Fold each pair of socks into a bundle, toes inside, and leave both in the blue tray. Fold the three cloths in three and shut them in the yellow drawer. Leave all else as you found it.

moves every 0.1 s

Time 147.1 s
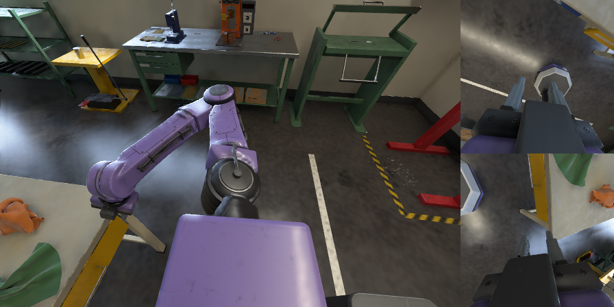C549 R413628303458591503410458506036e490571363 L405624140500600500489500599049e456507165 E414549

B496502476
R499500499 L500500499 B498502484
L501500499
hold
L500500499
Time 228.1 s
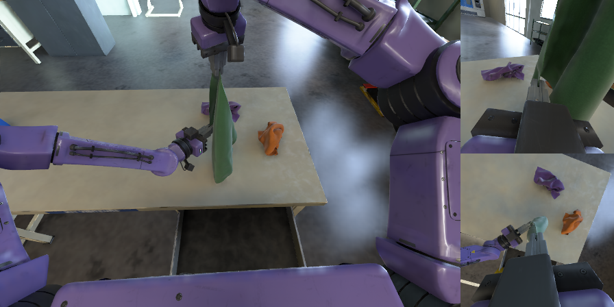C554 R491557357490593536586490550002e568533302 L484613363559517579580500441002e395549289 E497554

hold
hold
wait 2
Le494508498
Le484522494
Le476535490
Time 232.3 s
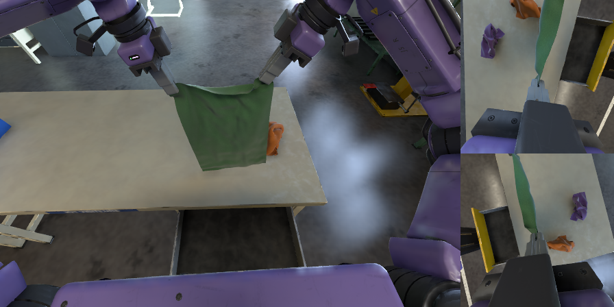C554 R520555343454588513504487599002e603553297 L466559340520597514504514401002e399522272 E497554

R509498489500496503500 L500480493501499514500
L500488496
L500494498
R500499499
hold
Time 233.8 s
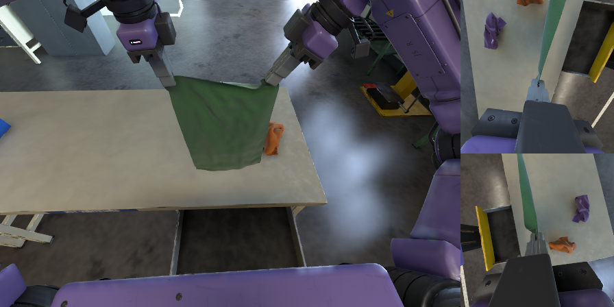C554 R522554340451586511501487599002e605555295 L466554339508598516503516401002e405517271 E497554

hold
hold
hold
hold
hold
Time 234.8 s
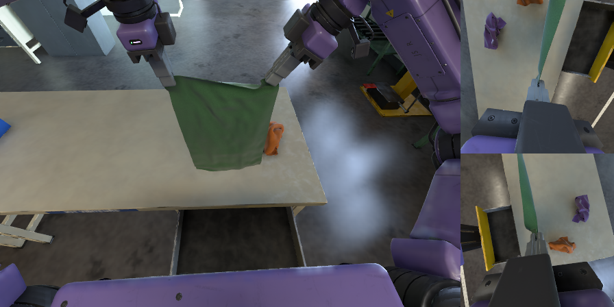C554 R522554340451586511501487599002e605555295 L466554339508598516503516401002e405517271 E497554

hold
hold
hold
hold
hold
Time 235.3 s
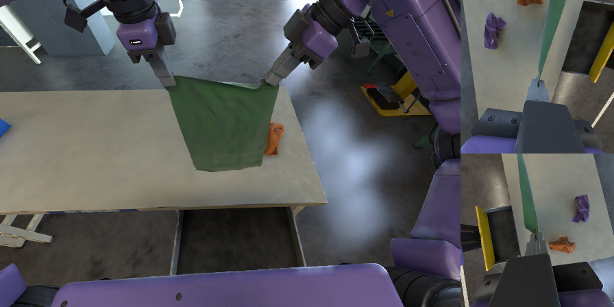C554 R522554340451586511501487599002e605555295 L466554339508598516503516401002e405517271 E497554

hold
hold
R501500494499500499500 L499500495499500500500
R501501488499499497500 L499500488498500500500
R502501478498499495500 L499500479497500501500
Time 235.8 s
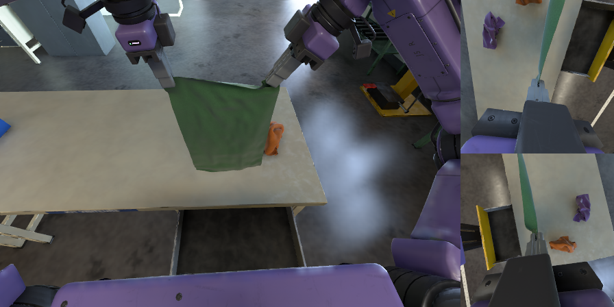C554 R522554339452587511501488599002e605554294 L466554337508599515503515401002e404517270 E497554

R502501470497499494500 L499500470496500501500
R502501465497499493500e505491493 L499500465496500501500
R502501463496499493500 L499500463495500501500
R502501463496499492500 L499501463495500501500e490498486
R502502464496499492500 L499502463494501501500
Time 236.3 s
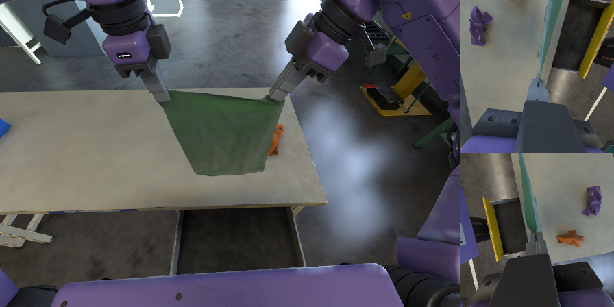C554 R523554326460591507499492600002e608551292 L466554324507599510503509400002e401515265 E497554

R502502464496499492500 L500502464495501501500
R502502464496499492500 L500502463495500501500
R503502462496499493500 L500502462495500501500
R503502461495500493500e503490492 L500503461494500501500e489503489
R502504459495500494500e504493492 L500505459494500501500e486509495
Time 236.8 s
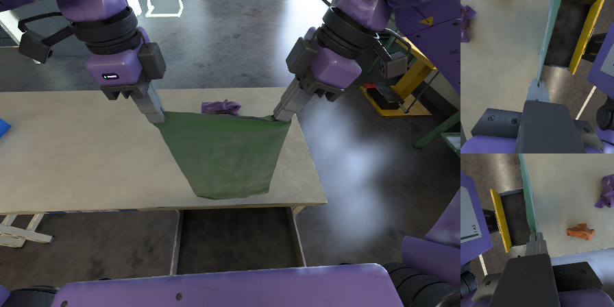C554 R524555313468595503497496600002e609546288 L466555311506600504503504400002e397515259 E497554

R502506459494500495500 L501506459493500501500e483514500
R501508461494500496500 L500508462493500500500e485512500
R501511466494499496500 L500511467494500500500
R501516474495500497500 L500516476495501500500
R501522483 L501523485
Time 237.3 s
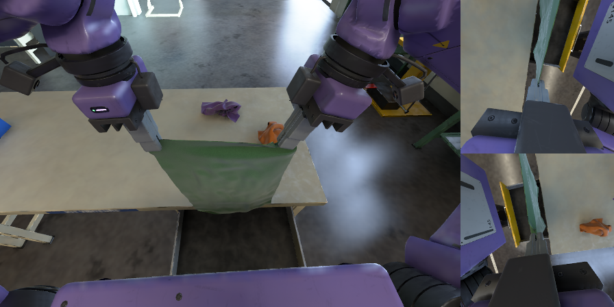C554 R524559299473596496497503600002e611545286 L466559297506600497503496400002e392519258 E497554

R501528492 L500529493499500500500
R501533499500500499500 L500534500501500500500
R500534507503499499500e506519502 L499533507503500500500
R500531514505499500500e504519503 L499530515504500500500
R499524522e502517505 L499522523504500500500
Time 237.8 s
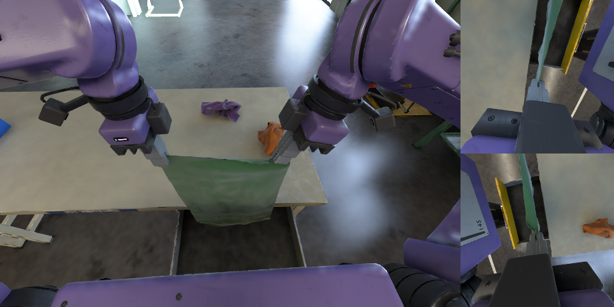C554 R524571299474597497497502600002e614550285 L466571298505600498503498400002e389523260 E497554

R500516529503500500500e498512507 L499516529
R500511534e495509509 L499511534
R499508537e493508511 L499508537
R499509536501500500500e493508510 L499509536502500500500
R499511534502500500500e493510510 L499511534
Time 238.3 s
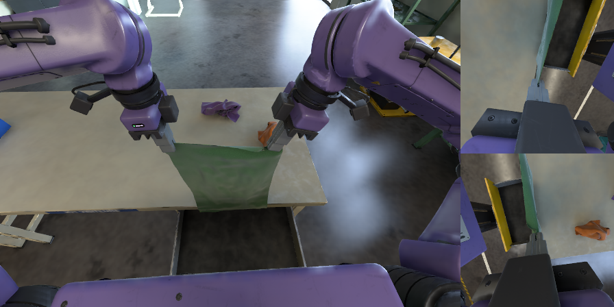C554 R524575310474597499497501600002e612555288 L466575309506600499503499400002e391525266 E497554

R500515532503500500500 L499516532504500500500
R500519530504500500500 L499519530504500500500
R500523529505500500500 L499523528504500500500
R499525528 L498525528504500501500
R499527527504500500500 L498527527504500501500
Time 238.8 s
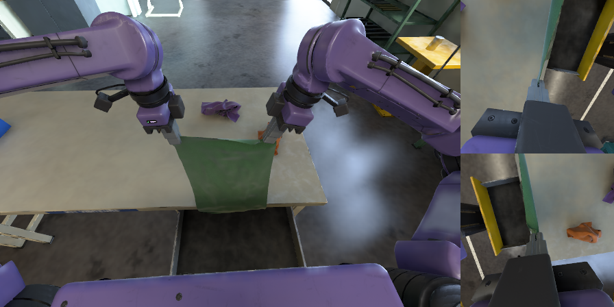C554 R523583322474597503497496600002e611559291 L466583321505600504503504400002e393528272 E497554

R499526527504500500500 L499527527504500501500
R500526527e496518506 L499526527
R500526527e496519506 L499526527
R500526527 L499526526
R500526527 L499526526
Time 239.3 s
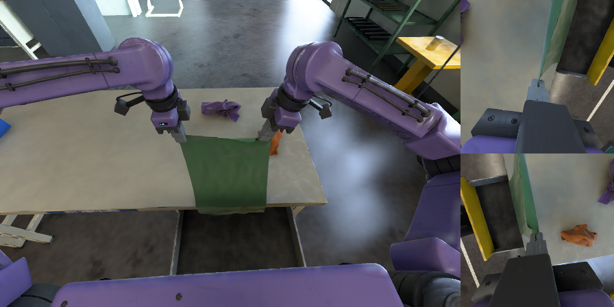C554 R523593332474596505497493600002e609566293 L465593331505600506503506400002e395531278 E497554

R499525526 L499525526
R499525526 L498525526
R500526526 L499525526
R500526526e492517506 L499526526
R500526526 L499526526
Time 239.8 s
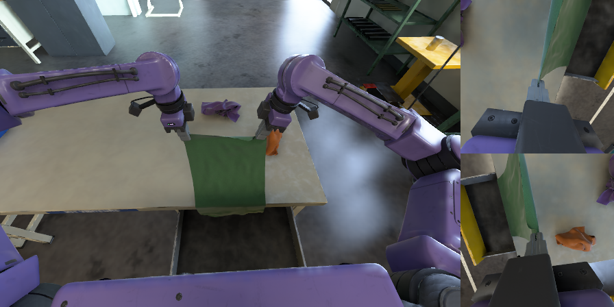C554 R523602341474596505497494600002e606571296 L465602340505600506503506400002e398536284 E497554

R500525526 L499526526e507518516
R500526526 L498526526e508518515
R500525526 L499525526
R499526526 L499525526
R500525526 L499525526
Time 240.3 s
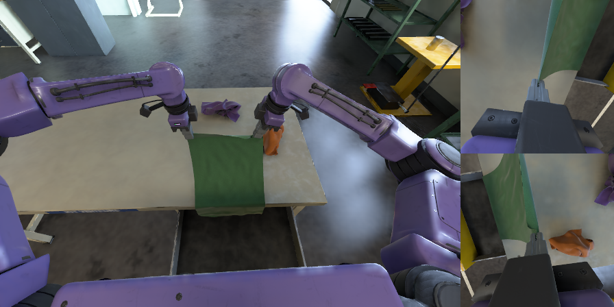C554 R523613352474596505497494600002e603576298 L465613350505600506503506400002e402542290 E497554

R500526526 L499526526
R500525526 L498526526
R500526526 L498525526
R499525526 L498525526
R500524525e485514506 L499524524
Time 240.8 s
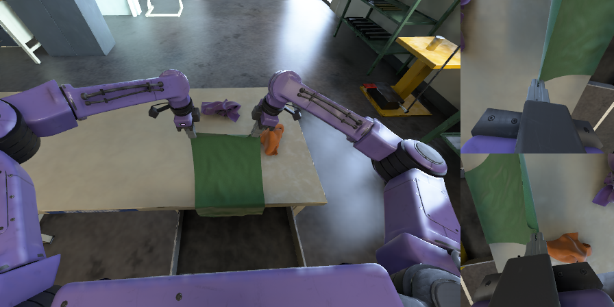C554 R522621360474596505497494600002e598580301 L465621359505600506503506400002e407548295 E497554

R500522523 L499522523
R500519519 L499518519
R500514515 L499514515e507514507
R500509509 L499509509
hold
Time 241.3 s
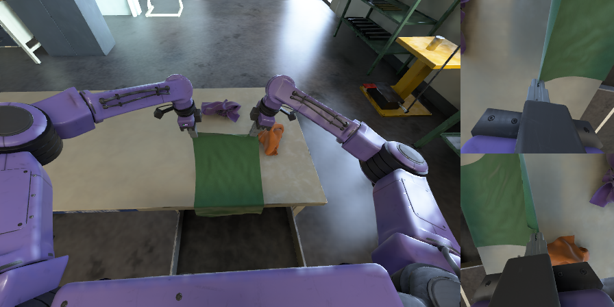C554 R522628367474596505497493600002e593584303 L464629366505600506503506400002e411553298 E497554

hold
L500500501
hold
hold
hold
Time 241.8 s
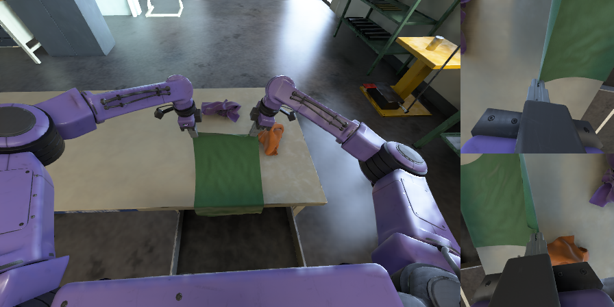C554 R522629368474596506497493600002e593584303 L464629366505600507503507400002e411554299 E497554

hold
hold
hold
hold
hold
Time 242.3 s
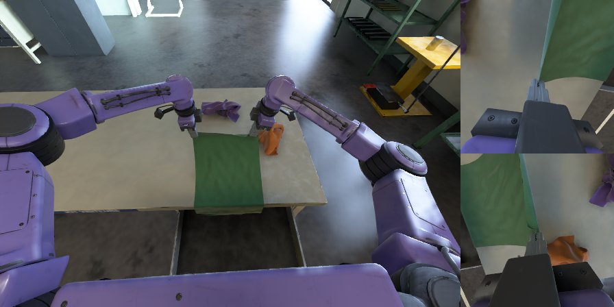C554 R522629368474596506497493600002e593584303 L464629366505600507503507400002e411554299 E497554

hold
hold
R500502505501500500500 L499502504501500500500
R500505509502500500500 L499505509502500500500
R500509517504501500500 L499509516504500500500
R500513522505501500500 L499512522505501500500
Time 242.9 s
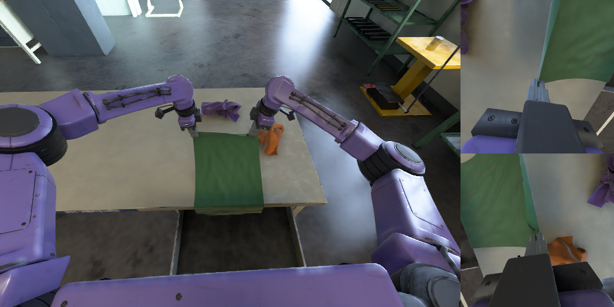C554 R522630369474596507497492600002e592585303 L464630368505600508503508400002e412555300 E497554

R500515526506501500500 L499514525506500500500
R500516527507500500500e488510503 L499516527507500500500
R500517527508500500500e488511503 L499516527508500500500
R500517527508500500500e488511502 L499517527509500500500
R500517527509501500500e489509502 L499517527509500500500
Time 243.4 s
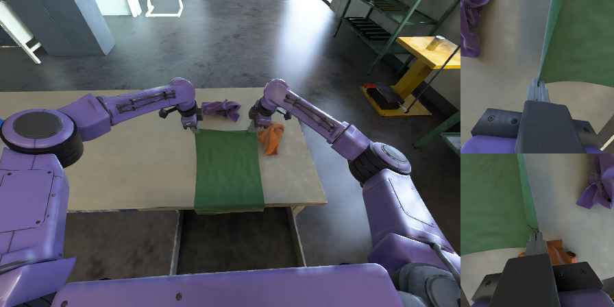C554 R522636380474595515497484599002e587587305 L464636378505599516502516401002e416560302 E497554

R500517527510501500500e490509501 L500518527510500500500
R500517525510500500500 L499517526510500500500
R500516523510500500500 L500516523509500500500
R500513519508500500500 L499513519508500500500
R500511515506500500500 L499511515506500501500
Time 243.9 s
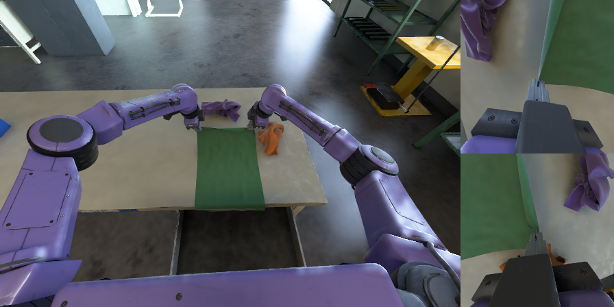C554 R522642388473593525498473596002e583590305 L464642387505596526502526404002e420565303 E497554

hold
L500503505503500500500
hold
L500500500501500500500
hold
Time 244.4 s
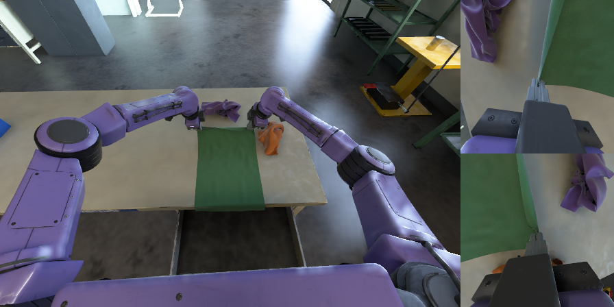C554 R522644391473592528498470595002e582591305 L464644390505595531502531405002e421566304 E497554

hold
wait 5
R501499504501500499500 L500500504
R501498506 L500499506
R502493503500501499500 L500495503498500501500
R502489496498501499500 L500489496497499501500
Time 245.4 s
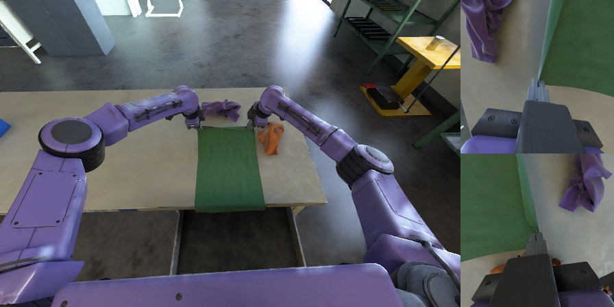C554 R522643393474592529497469595002e582591306 L464644391505595530502530405002e422567304 E497554

R503484486497501499500 L501483486496500501500
R504481478496500499500e515495496 L501479478496500500500e485484494
R504480473496500499500e519496494 L502480473496500500500e481483493
R504482472496500498500 L502482472
R504486472 L502486472
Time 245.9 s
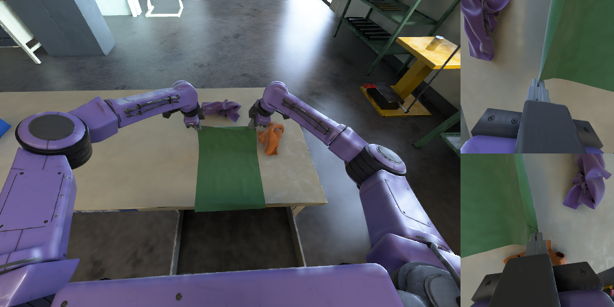C554 R523637386475593525498473596002e587589305 L465637384505596526502526403002e418561303 E497554

R504489473499500498500 L502489472
R504492472501500499500 L502491472500500500500
R503493471502500499500e523500488 L502492471501500500500
R503495471502500499500 L502495471502500500500
R503497471503500499500 L502496472504500501500
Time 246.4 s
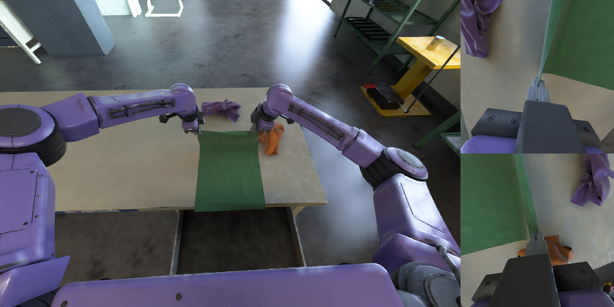C554 R524634376476594526498473596002e596588301 L466634375505596526502526404002e411554299 E497554

R503500473506501499500 L502499473506500501500e483488489
R502503473509501499500 L501502474509500501500
R502506474511501499500 L501505474511500501500
R501508474512500499500 L500508474512500501500
R501510474512500499500e519509481 L500510474512499501500
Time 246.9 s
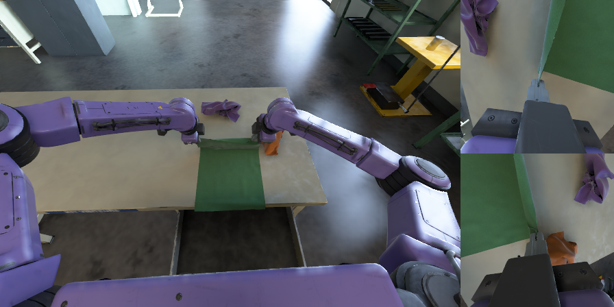C554 R525634365478590537498462592002e604588295 L467634364504593537502537407002e405550295 E497554

R501512475512500499500 L500512475512499501500
R501514476512500499500 L500513476512499501500
R501514477512500499500 L500514477512500501500e494503497
R500515478512501499500 L500515478512500501500e493506498
R501515479512501499500 L500515479512500501500e495511500
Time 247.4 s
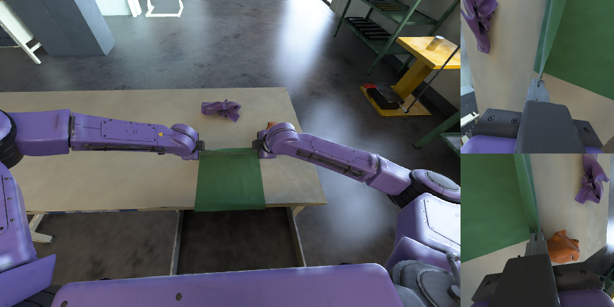C554 R525639356479584550498448585002e610592288 L467639355502586552502551414002e402549293 E497554

R501517480512501499500 L500517480512500501500
R501519481512501499500 L500518481512500501500
R501520482512501499500 L500520482512500500500
R501521483512501499500 L500521483512500500500
R500522484512501499500 L500521484512500500500
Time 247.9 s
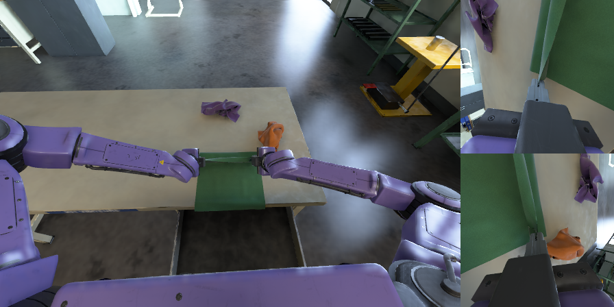C554 R525645350480576562498437577002e613596283 L467645348502578563502563422002e400554294 E497554

R500522484512501499500 L500521485512500500500
R501521486511501499500 L501521486511500500500
R501520488510501500500 L501519488510500500500
R501516491509500500500 L501517490508500501500
R500513493507500500500 L500513493507500501500
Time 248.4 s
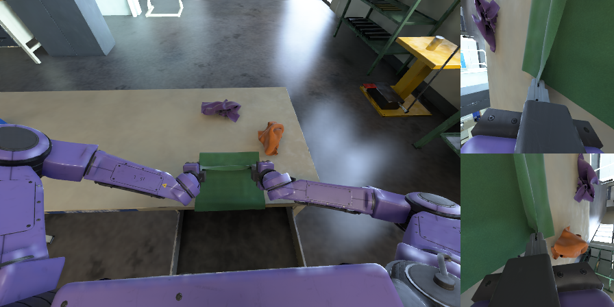C554 R525654344481566573498425567002e614601278 L467653343502567574502574433002e401563296 E497554

R500509495 L500509496
hold
hold
hold
hold
R501499496 L499500495
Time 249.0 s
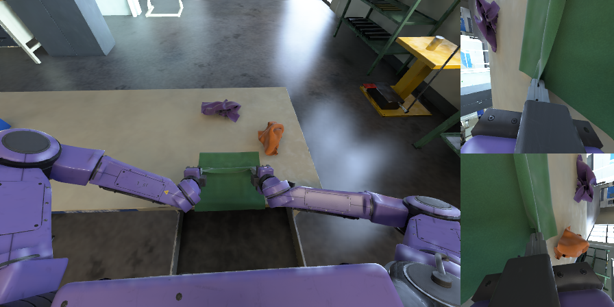C554 R525656343481563575498423564002e614602277 L467656342502564577501577436002e402566296 E497554

R502499491e503502494 L499500491
R502499487e504502492 L499500487
R502498486e504502492 L499500486
R502499490
L499500494
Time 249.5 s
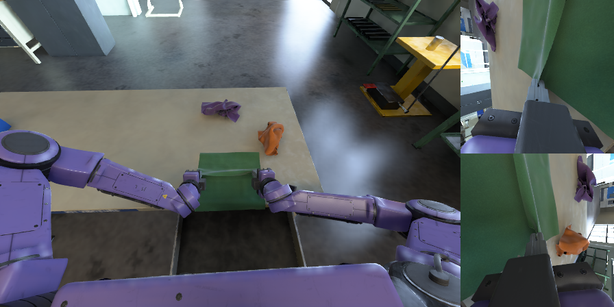C554 R525656340481563575498423564002e615603275 L467656338502564577501577436002e401567296 E497554

R501500498 L499500498500499500500
hold
hold
hold
R501500500500500500518 L499500500500500500518
